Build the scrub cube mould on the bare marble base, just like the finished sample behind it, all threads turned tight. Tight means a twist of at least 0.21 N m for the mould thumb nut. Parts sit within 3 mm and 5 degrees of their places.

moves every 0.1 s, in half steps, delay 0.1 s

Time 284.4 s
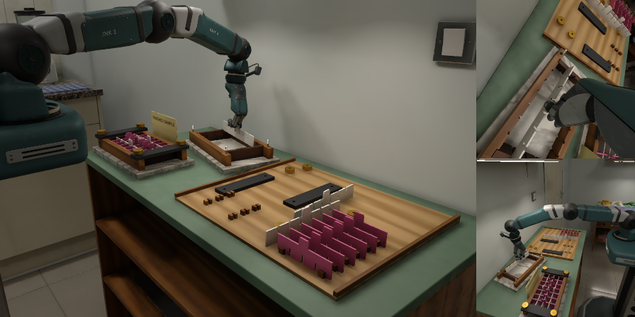C520 R492589577472585545521551417000t535559615i519544618m505540610e448508506

R502512498
R502512498
R502512498500500500500
R502512498
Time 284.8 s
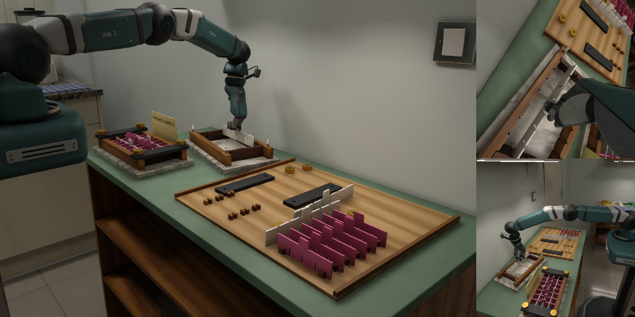C520 R492591578472585545521551417000t535558615i519544618m505540610e448510506

R502514498
R502514496
R504514496
R504518496
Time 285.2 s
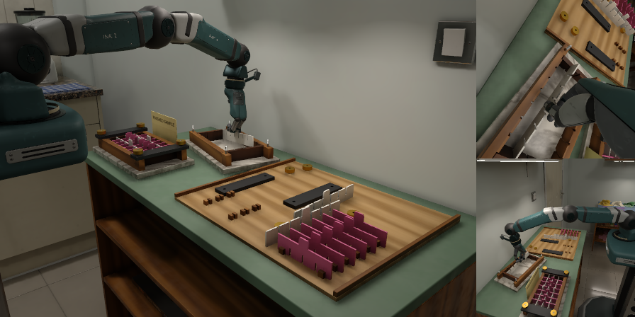C520 R492593578472585545521551417000t535559615i519542617m505540610e448511506

R502500500500500500500
R502498498
hold
Ri500498499
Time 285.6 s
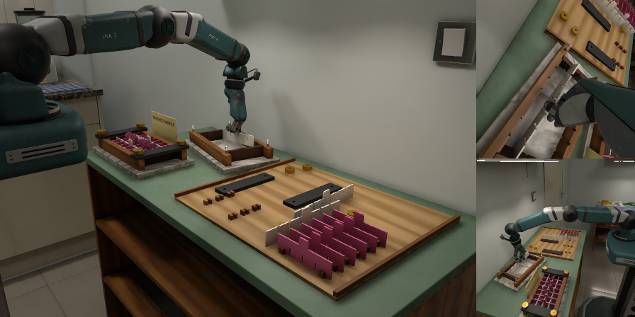C520 R492593578472585545521551417000t536559614i519542617m505540610e448511506

hold
hold
hold
R502498496
R502496498
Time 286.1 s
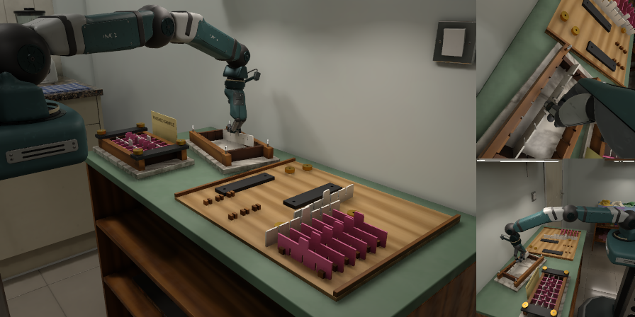C520 R492593578472585545521551417000t535559614i519542617m505540610e448511506

R502496500
R500500502
hold
R500504500
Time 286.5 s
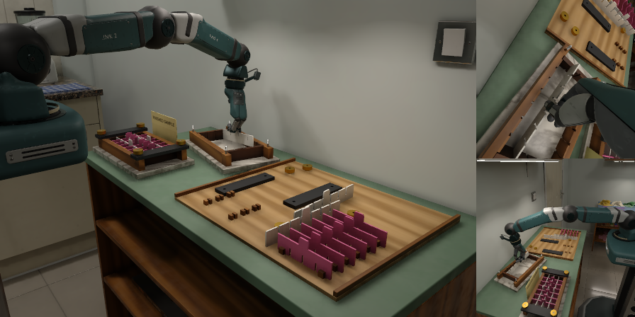C520 R492593578472585545521551417000t535560614i519542617m505540610e448511507

R502506500
hold
R502504498
R500506498
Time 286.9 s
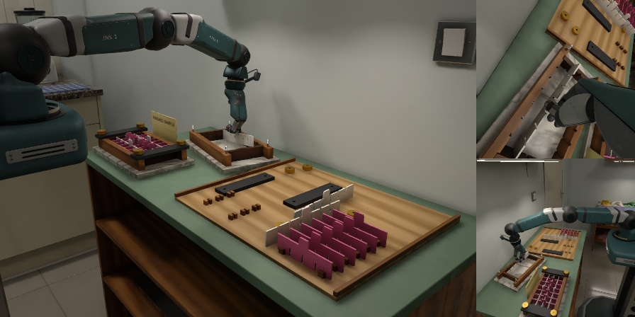C520 R492594578472585545521551417000t535560614i519542617m505540610e448512507

hold
R498506500
R500508500
hold
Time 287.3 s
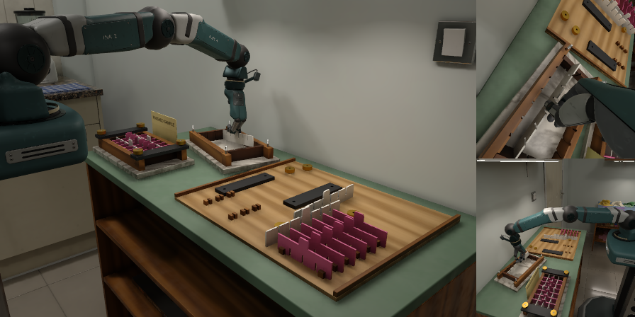C520 R492594578472585545521552417000t535560614i519542617m505540610e447512507

R502512498
R500502502
hold
hold
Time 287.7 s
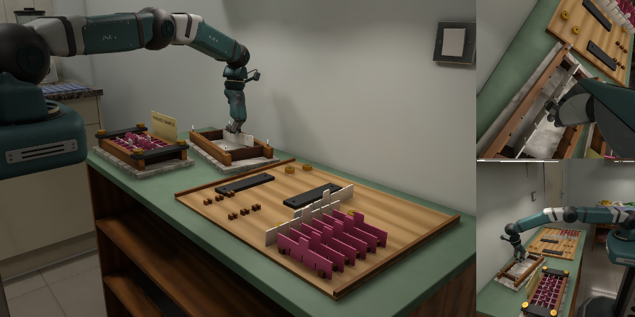C520 R492594579472585545521551417000t535560614i519542617m505540610e447512507

hold
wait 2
R498496502
R498486502
R500478502
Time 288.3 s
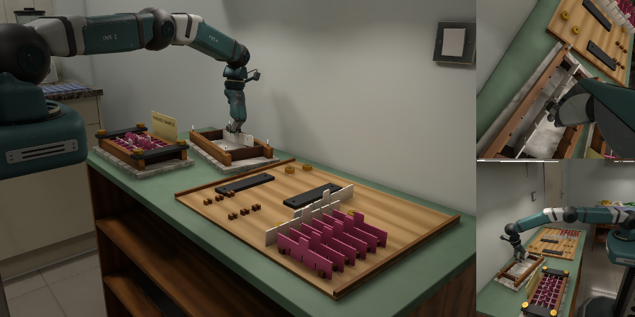C520 R492593579472585545521551417000t535561614i519543617m505540610e447512507

R500476500
R500476500
R500478500
R500476500
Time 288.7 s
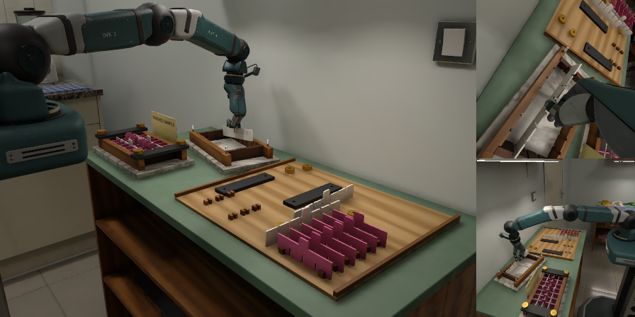C520 R491588579472585545521551417000t535561614i519543617m505540610e447509506

R498478500
R492484500
R484494499
R484500499
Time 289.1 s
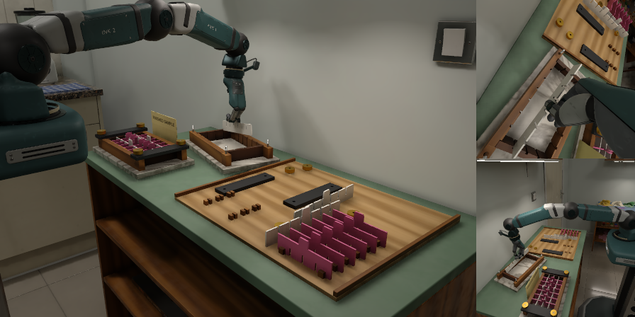C520 R491585579472585545521551417000t535561614i519543617m505540610e447506506

R490508499
R498510498
R500512496
R500510494
